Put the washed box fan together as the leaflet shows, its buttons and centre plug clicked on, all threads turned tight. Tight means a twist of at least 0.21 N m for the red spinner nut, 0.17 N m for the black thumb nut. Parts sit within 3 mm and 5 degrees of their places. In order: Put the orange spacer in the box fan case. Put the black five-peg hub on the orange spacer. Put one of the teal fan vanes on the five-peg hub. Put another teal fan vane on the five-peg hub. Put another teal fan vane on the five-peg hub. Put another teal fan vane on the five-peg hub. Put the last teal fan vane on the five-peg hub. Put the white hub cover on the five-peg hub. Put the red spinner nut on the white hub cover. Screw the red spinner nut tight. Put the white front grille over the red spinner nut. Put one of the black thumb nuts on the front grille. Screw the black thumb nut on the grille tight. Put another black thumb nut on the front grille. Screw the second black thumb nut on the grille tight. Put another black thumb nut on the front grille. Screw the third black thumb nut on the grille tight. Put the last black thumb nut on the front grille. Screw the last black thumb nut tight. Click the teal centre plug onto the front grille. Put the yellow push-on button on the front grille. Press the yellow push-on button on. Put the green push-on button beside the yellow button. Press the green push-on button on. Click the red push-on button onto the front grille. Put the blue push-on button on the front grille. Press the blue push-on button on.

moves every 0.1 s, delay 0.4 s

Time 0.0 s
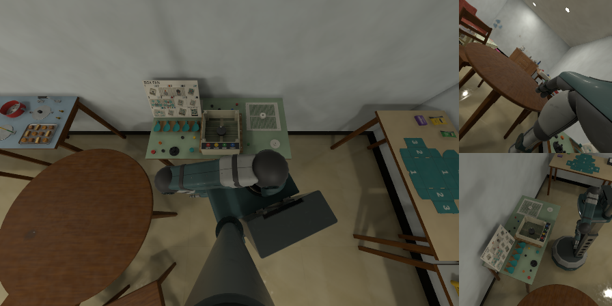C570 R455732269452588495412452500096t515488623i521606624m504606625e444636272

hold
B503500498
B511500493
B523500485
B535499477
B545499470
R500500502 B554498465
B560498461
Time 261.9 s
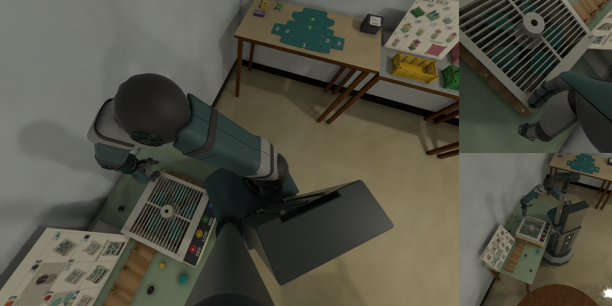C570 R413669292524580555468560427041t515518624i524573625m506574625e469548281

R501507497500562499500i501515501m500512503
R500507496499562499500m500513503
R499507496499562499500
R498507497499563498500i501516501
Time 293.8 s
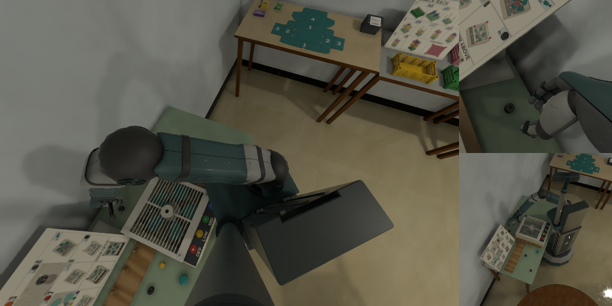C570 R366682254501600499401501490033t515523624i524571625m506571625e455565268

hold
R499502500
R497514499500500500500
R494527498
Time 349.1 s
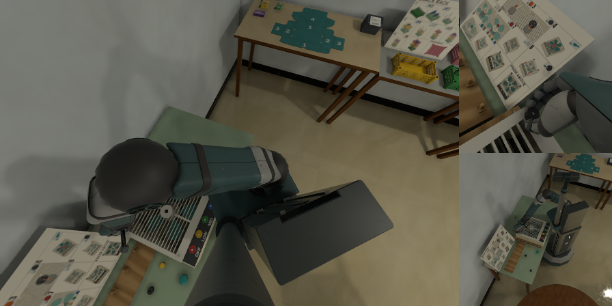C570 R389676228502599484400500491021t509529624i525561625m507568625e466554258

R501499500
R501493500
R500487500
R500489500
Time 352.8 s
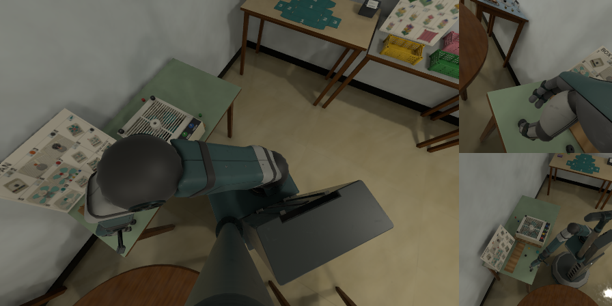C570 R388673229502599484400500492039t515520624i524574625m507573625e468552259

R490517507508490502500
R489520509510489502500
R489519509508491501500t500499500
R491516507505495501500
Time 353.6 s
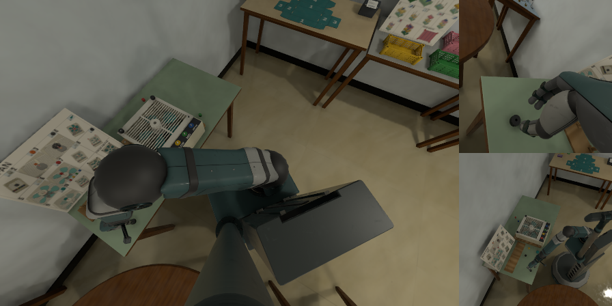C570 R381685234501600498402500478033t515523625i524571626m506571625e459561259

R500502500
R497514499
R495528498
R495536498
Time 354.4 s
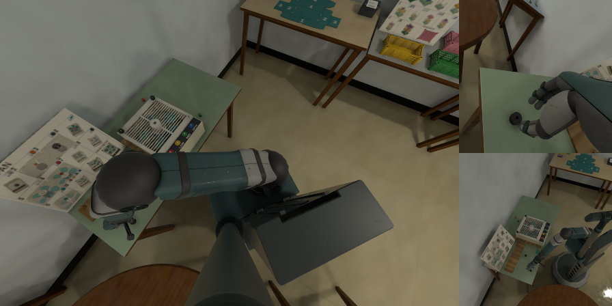C570 R379693235500600500403500476033t515523625i524571626m506571625e455568258

hold
hold
Rt500506500i500494500m500495500
hold
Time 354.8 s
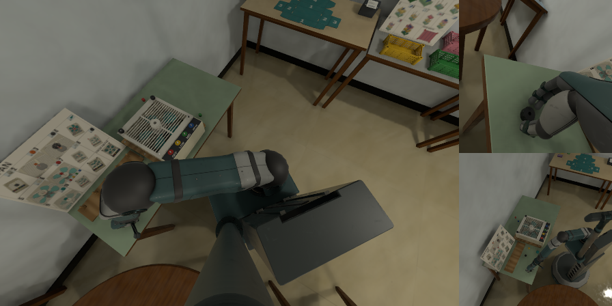C570 R378705235500600500403500476033t515523625i524571626m506571625e450578257

Ri500493500m500495500
Rt500505500i500493500m500495500
Rt500505500i500493500m500495500
Rt500500499i500498500m500495500
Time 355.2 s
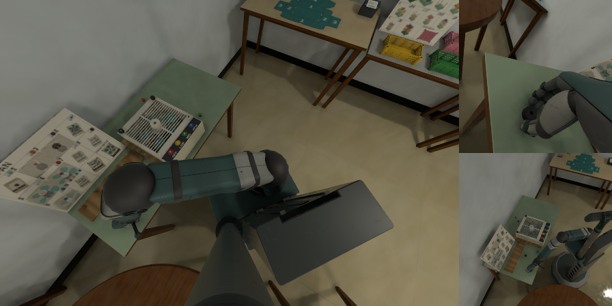C570 R378706235500600500403500476028t515525625i524568626m506569625e450578257

Rt500504499i500496499m500499499
Rt501510497i499494498m500497498
Rt501517495i499492497m500495497
Rt501513497i499493498
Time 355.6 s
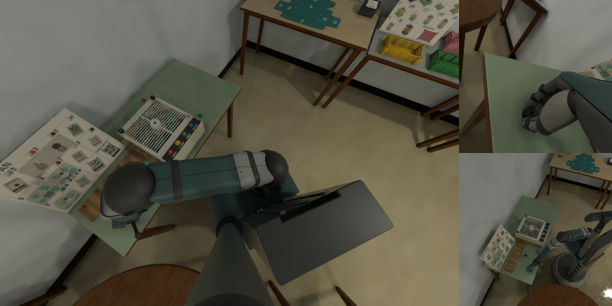C570 R378706235500600500403500476018t515529625i524562626m506563626e450578257

R500499500m500495498
R500492500
R501485500t502512497
R501482500
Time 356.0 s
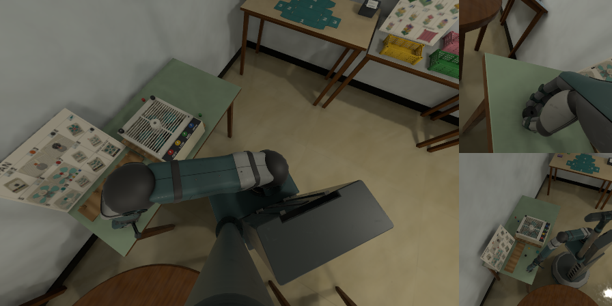C570 R378706235500600500403500476016t515530624i525561626m507563625e450578257

R500484500
R500490500
R500496500
hold
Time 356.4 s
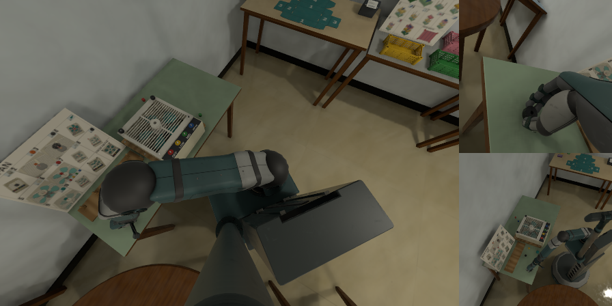C570 R378702235500600500403500476016t515530624i525561626m507562625e451576257

hold
R505495511500502500500
R511489523500504500500
R517483535500506500500
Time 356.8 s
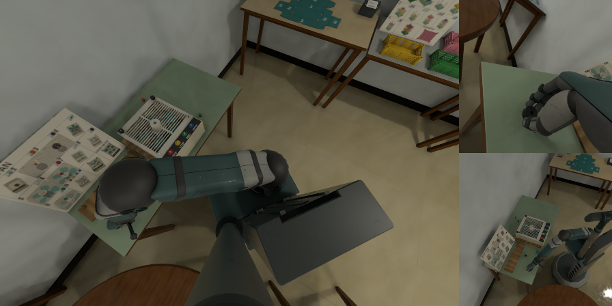C570 R378698235500600500403500476016t515530624i525561626m507562625e452572258

R521480543500507500500
R522478547500508500500t503513496i498493497
R522478548500509499500t503514496i498492497
R522478548500509499500t503516495i498491497m499494498
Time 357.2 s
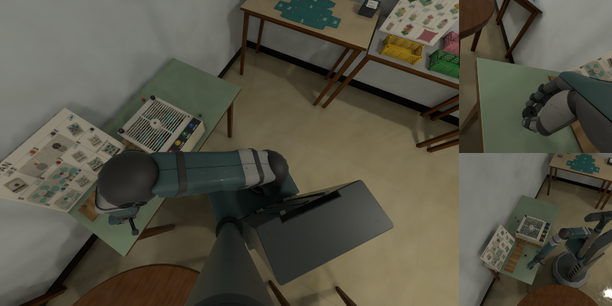C570 R381695241500600500402500479016t515530624i525561626m507562625e454569260

R522478548501509499500t503516495
R522478549501510500500
R523478549500511500500
R522478549500511499500i497489497
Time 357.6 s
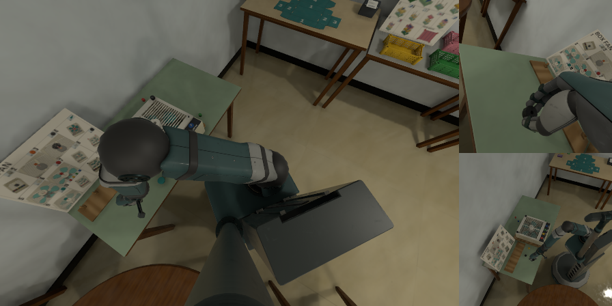C570 R390686260500600499400500492016t516530624i525561626m507562625e460558269

R522479550500511499500
R523481551501512499500
R523483551501512500500
R523487552500513500500
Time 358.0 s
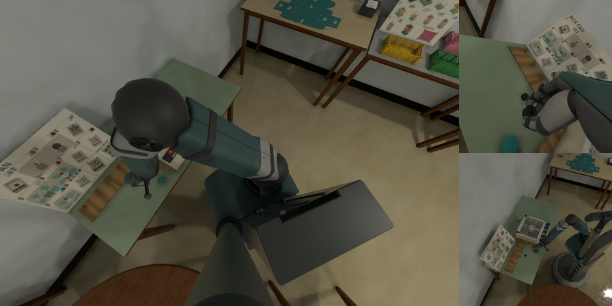C570 R399677280499600499400499507015t516531624i525561626m506562625e469548278

R524491553500513499500
R525494554500513499500
R525496555501514500500
R525499555501514500500
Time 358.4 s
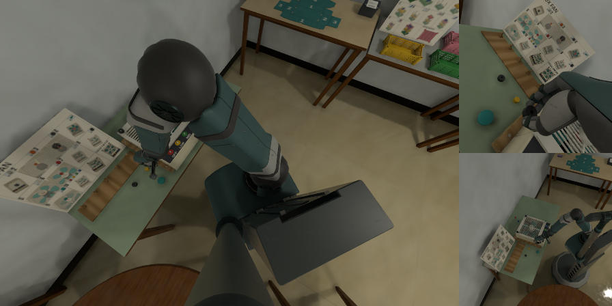C570 R408669300499600500403499524015t516531624i524561626m506562625e480541286

R525500555500514499500
R525500555500514499500t501515496i498489496
R526500554501514500500
R526501555501513500500
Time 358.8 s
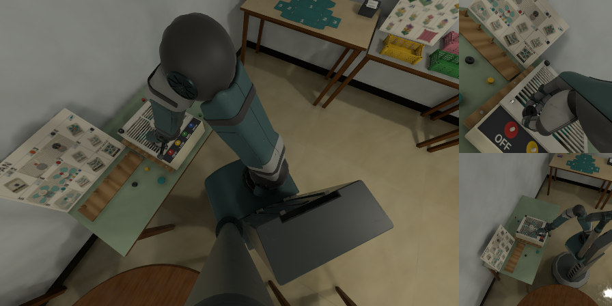C570 R418667321499600500410500543015t516531624i524561626m506562625e486538293

R526501555501513500500
R525503553500513500500
R524504550500512500500
R519508540501509500500
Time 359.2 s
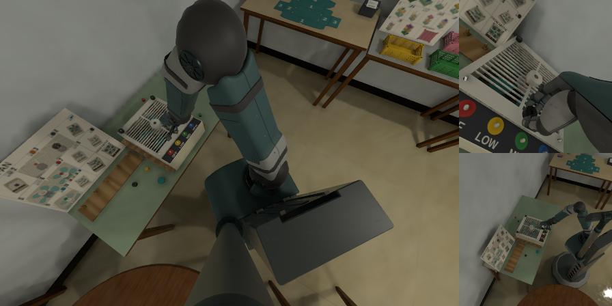C570 R428667343500600499420500560015t515531624i524561626m506562625e490538301

R513510527501505500500
R508508514
R504503506500501500500
hold
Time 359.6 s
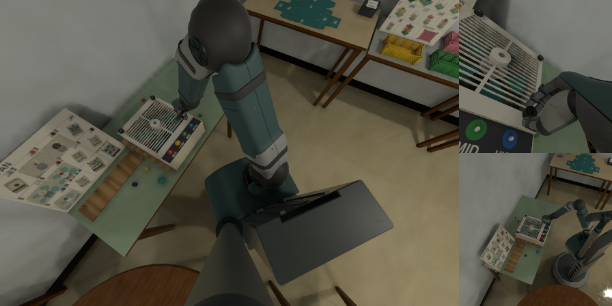C570 R437668364500600499432500573015t515531624i525560626m506562625e493541310

R501500500500500500500
R500501500
R499504501
R498507501
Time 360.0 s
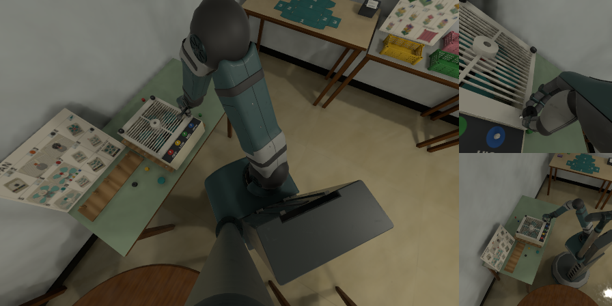C570 R440670369500600500435500576015t515531624i525560626m506562625e492543314

R498508501
R499506500
R500506500
R501506500
hold
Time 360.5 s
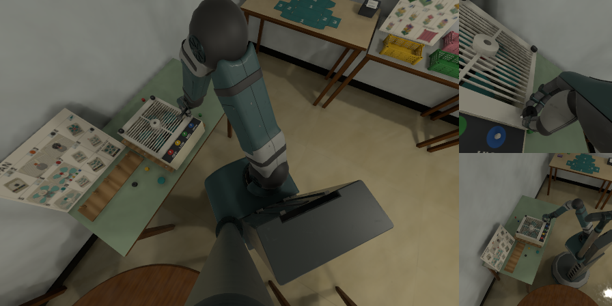C570 R440672369500600500434500576015t515531624i525560626m506562625e492544315

R500501500
hold
hold
hold
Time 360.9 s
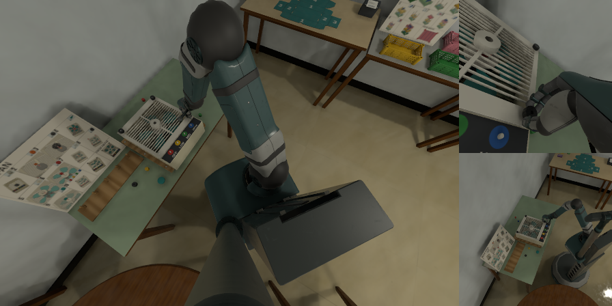C570 R440675369500600500434500576015t515531624i525561626m506561625e490546317

hold
hold
R500499501
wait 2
R501498501t503526490i496485494m500492497
Rt505536483i496479491m500487494
R500499501t505536483m500486494
R500501501t503528489i496484494m500489496
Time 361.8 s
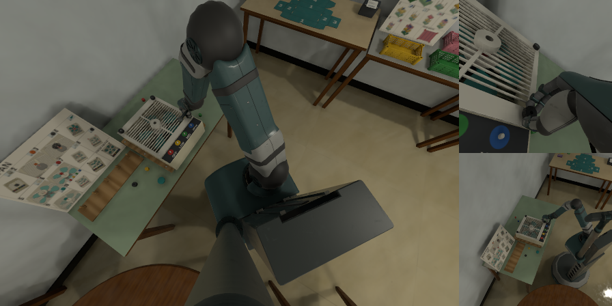C570 R440675369500600500434500576015t515530625i525560626m506561625e490546317

Rt501509497i496495498m499496498
Rt500498500i498503500m499501500
Rt500497500i500504500m500504500
Rt500495500i500506500m500506500
Rt500493500i498511500m500509500
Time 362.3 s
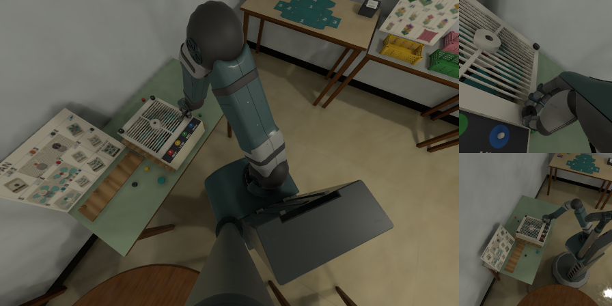C570 R440675369500600500435500576014t515531624i526559626m507561625e490546317

Ri498508500m500506501
Rt500498500i499504500
R500499500
R500493500501497498500i500499500
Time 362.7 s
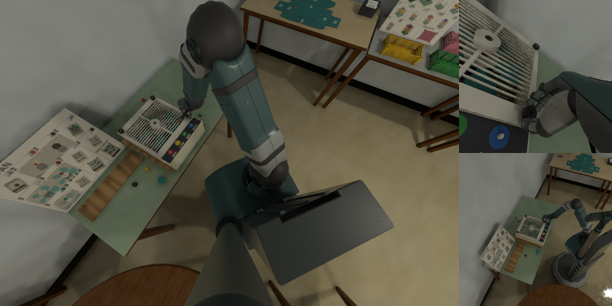C570 R439675369500600500434500576024t515526624i525565626m506565625e490546317

R499488501502493495500t500495500i500505500m500505500
R498488500504484489500m500506500
R497491499506473483500
R496493499508462477500
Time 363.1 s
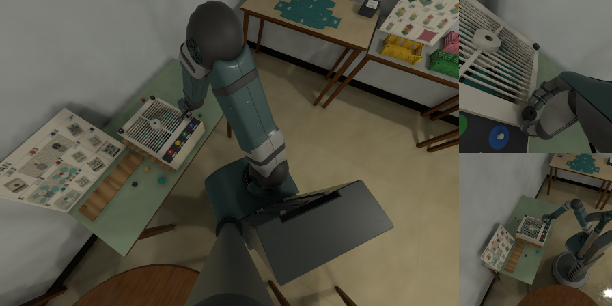C570 R440675369500600500434500575033t515523624i524571626m506570626e490546317

R496493499509454474500
R497493498509450474500
R497494498508449475500
R499495498506448476500
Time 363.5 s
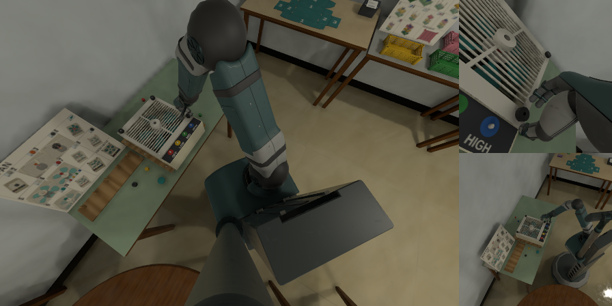C570 R439671369518598510416510553042t515518624i524576626m506576626e491544314

R500496499505447477500
R501496499504446479500
R502496500503445481500
R502496503501446482500
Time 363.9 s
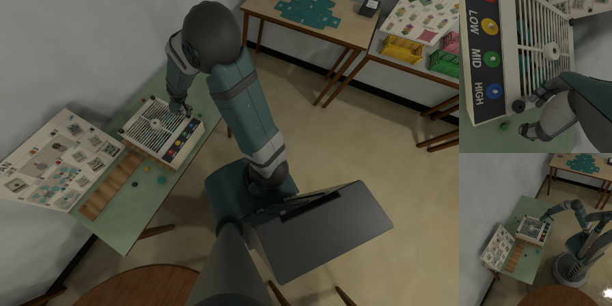C570 R439667370533584543410541489043t515518624i524576626m506576626e489544313

R501497506499446484500
R501500507497446486500
R502503506496450488500
R502505505495461492500
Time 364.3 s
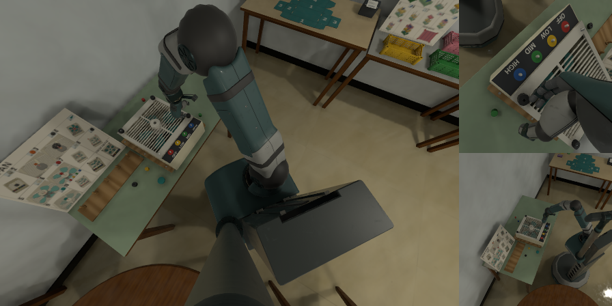C570 R438665371512574567458565436043t515518624i524576626m506576626e487545312

R501506504496473495500
R500510502498485497500
R500514501499499499500
R501510501500524500500
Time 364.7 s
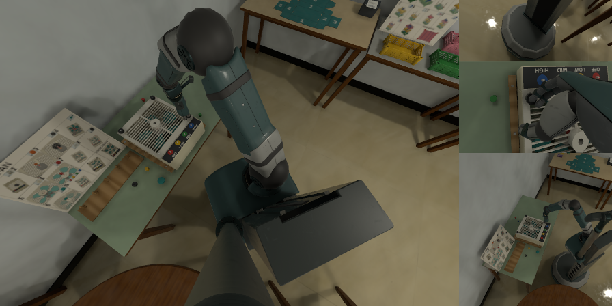C570 R438666373478577559525563427043t515518624i524576626m506576626e486547315

R503508503500548500500i500503500m501502500
R503507503501559500500m501504501
R504506502501562501500i501506501m501506502
R504506501501562501500i501507501
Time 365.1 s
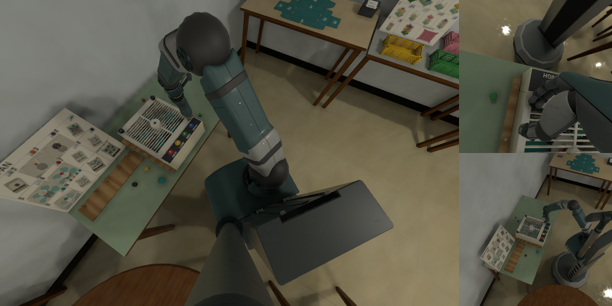C570 R437669373473580553536560429040t515518624i524572625m506573625e484550318

R504506501501562500500i501508501m500508502
R504506500501562500500i500509501
R504506499501562500500i500510501m500509503
R503506498501562500500i500510501m500509503
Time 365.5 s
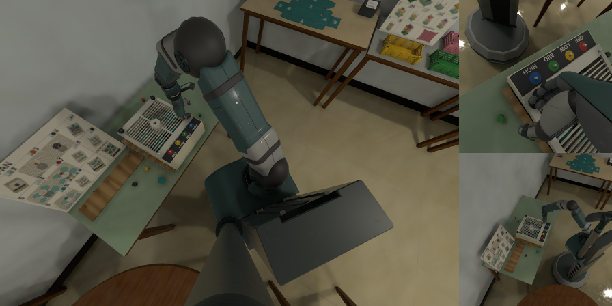C570 R441669373522580556472560425039t515518624i524572625m506572624e482552320

R502506497500562500500i500511501m500510503
R501507497500562500500m500510503
R500507497500562500500i500512501
R499507497500563500500m500511503
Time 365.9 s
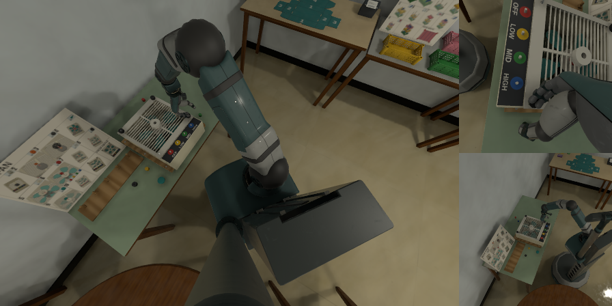C570 R444669371557580519425560474040t515518624i524573625m507573624e482554322

R499507498500562500500i500513502m499512504
R498507498499562500500
R497507498499562500500i501514501m499513503
R497507500499563499500i502515501m499513503
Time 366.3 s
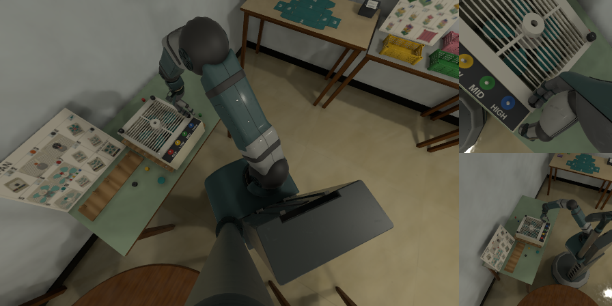C570 R443669367551580468432560543040t515518624i523573625m507573624e483554323

R497507500498563499500m499514503
R497508501499563499500i502516500
R497508502499562500500m499515502
R497508503499562500500i503517500
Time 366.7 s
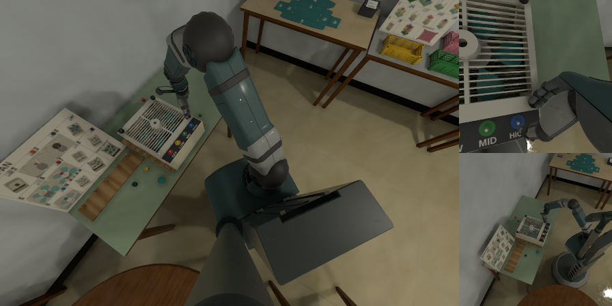C570 R440669365507581441489559580040t515518624i523573625m506574625e486552323

R497508503499558499500m500516502
R498508502499538499500
Ri504517500m500516502
hold
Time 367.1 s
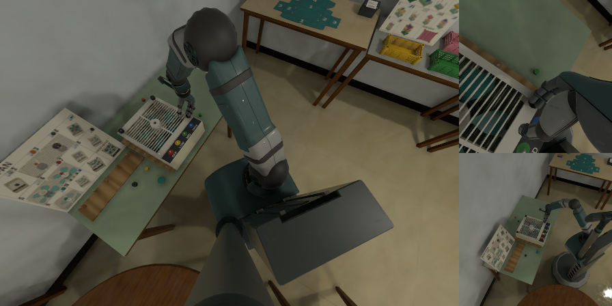C570 R436669366458580457555560558041t515518624i523574625m506574625e487550321

R500508499500501500500
Ri504517500
Rm500516502
R500509500500505500500
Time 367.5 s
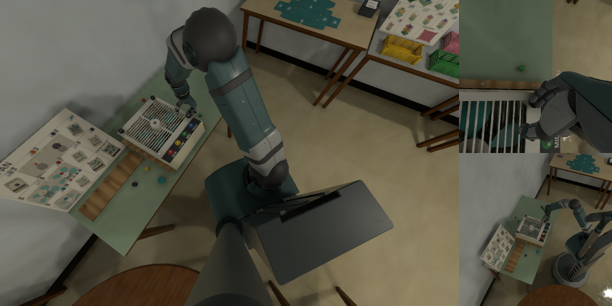C570 R435669368444580478574560529042t515518624i523575625m506575625e487549320

R500509502500525500500i504516501
R500509504500547500500
R500509505500559500500i505517501
R501507505500558500500i505517500
R501500503500537500500
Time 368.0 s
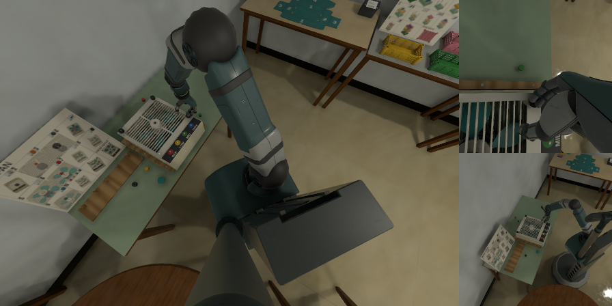C570 R435669368443580482576560524043t515518624i523576625m506576625e487549320

R500492501500510500500
R500492498500479500500m500510501
R500497496501454501500i500505500m500501500
R500500495501442501500i497490500m500489499
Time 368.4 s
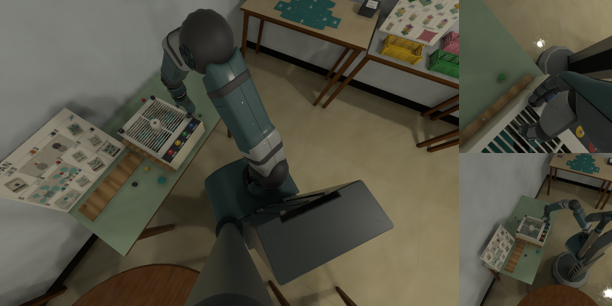C570 R435668372446580527572560464045t515518624i525577626m507579626e486549318

R500500495500440500500i496486500m500487498
R502499495500439500500i497487499
R502500496500439500500m500495499
R503500497500439500500
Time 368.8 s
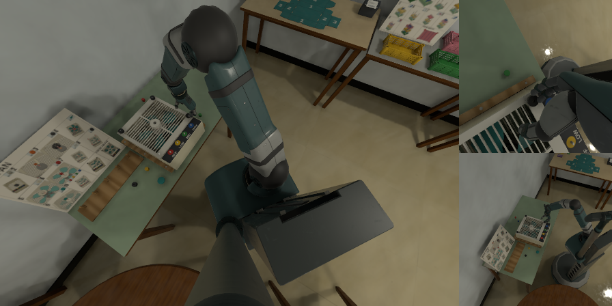C570 R435666369440580504580560494057t515518624i528591626m506589627e487547317

R504500497500440500500i500499500
R505500498500440500500
R506500498500439500500
R505500500500439500500
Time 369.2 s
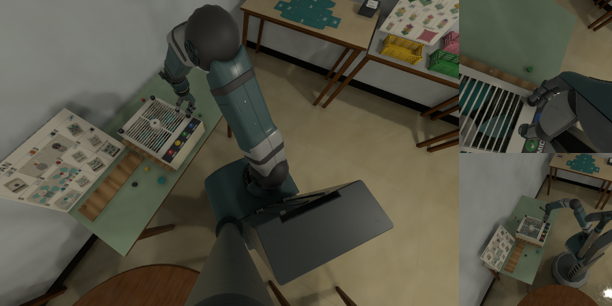C570 R436666366459580456555560558044t515518624i524577625m506577625e488548319

R505501501500439500500
R505500503500440500500
R504500503500440500500
R503500504500440500500
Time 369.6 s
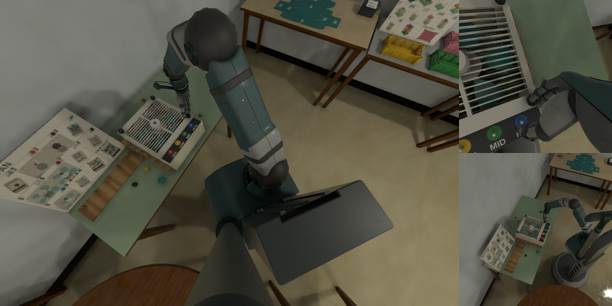C570 R440666364508580440490560579043t515518624i524576625m506576625e488550321

R502501504500439500500
R501500505500439500500
R501500505500439500500
R499500505500439500500
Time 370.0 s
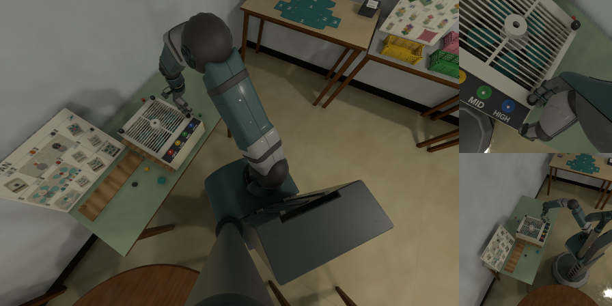C570 R444666366551580468432560542043t515518624i524576625m506576625e485552322

R498500505500440500500
R497500504500440500500
R496500503500440500500
R496500502500439500500
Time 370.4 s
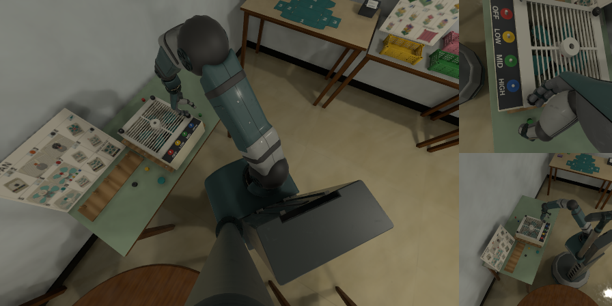C570 R444666370557580520425560474043t515518624i524576625m506576625e484553321

R495500502500439500500
R495500500500439500500
R495502499500443500500
R497509499500464500500
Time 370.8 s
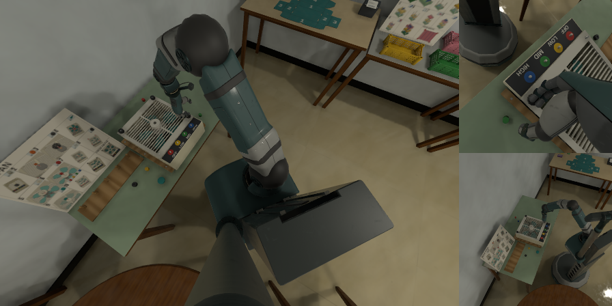C570 R441666373521580556472560425043t515518624i524576625m506576625e483551319

R499516500500491500500
R502514501500522500500
R504507502500547500500i500502501
R504506502500559500500i500505501m500505502
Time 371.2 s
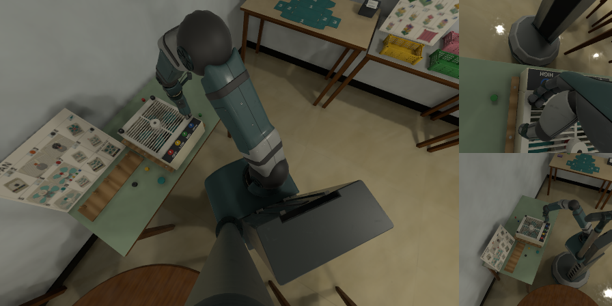C570 R437667373472580554536560429043t515518624i524576625m506576625e485549317

R504506502500562500500i500506501m500506502
R504506501500562500500i501507501m500507502
R504506500501562500500i501508502m500508503
R504506499501562501500i501509502m501509503
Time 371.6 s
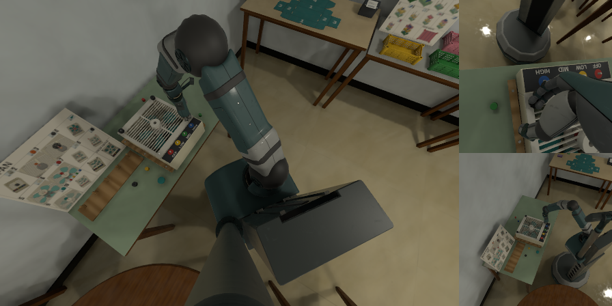C570 R439670374496580560507560420039t515518624i523572624m506572624e483551319

R504506499501562500500i501510502
R503507498500562500500i501511501m500510503
R502507497500562500500i500511501
R501507497500562500500i500512501m500511503
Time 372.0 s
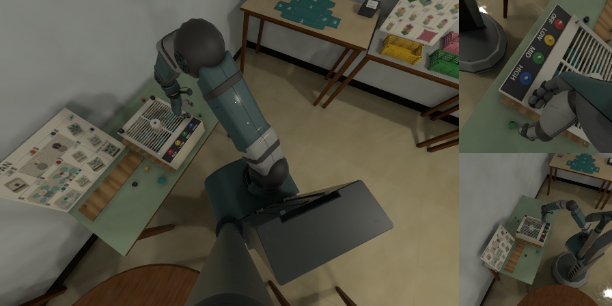C570 R443669372544580542443560444039t515518624i524572625m506572624e481554321

R501507497499562500500i500513501
R500507497499562500500i501514501m500512503
R499507497499559500500i501515501m499513503
R500507499499538499500
